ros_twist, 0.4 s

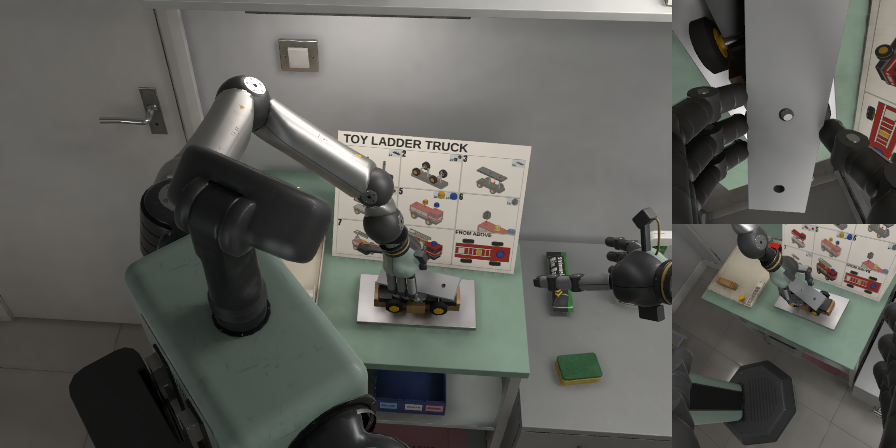R 549 -108 511, -9 78 -61, 97 -8 -24, 126, tips 0 -75 145, 23 74 147, 0 74 147, -23 74 147. L 535 240 99, 33 -9 -94, 82 53 23, 47, tips 0 33 145, 23 -32 146, 0 -32 146, -23 -32 147. Base. Camera -109 -486 1443, 34 54 -77, 83 -56 -3

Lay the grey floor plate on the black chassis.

right_twist: {linear: {x: -0.001, y: 0.000, z: 0.000}, angular: {x: 0.00, y: 0.00, z: 0.00}}
right_gripper: {position: 0.126}
right_thumb: {thumb_x: 0.000, thumb_y: 0.000, thumb_z: 0.000}
right_index: {index_x: 0.000, index_y: 0.000, index_z: 0.000}
right_middle: {middle_x: 0.000, middle_y: 0.000, middle_z: 0.000}
right_ring: {ring_x: 0.000, ring_y: 0.000, ring_z: 0.000}
left_twist: {linear: {x: 0.000, y: 0.001, z: 0.027}, angular: {x: 0.00, y: 0.05, z: 0.06}}
left_gripper: {position: 0.032}
left_thumb: {thumb_x: 0.000, thumb_y: 0.000, thumb_z: 0.000}
left_index: {index_x: 0.000, index_y: 0.005, index_z: -0.003}
left_middle: {middle_x: 0.000, middle_y: 0.005, middle_z: -0.003}
left_ring: {ring_x: 0.000, ring_y: 0.007, ring_z: -0.003}
cmd_vel: {linear: {x: 0.000, y: 0.000}, angular: {z: 0.000}}
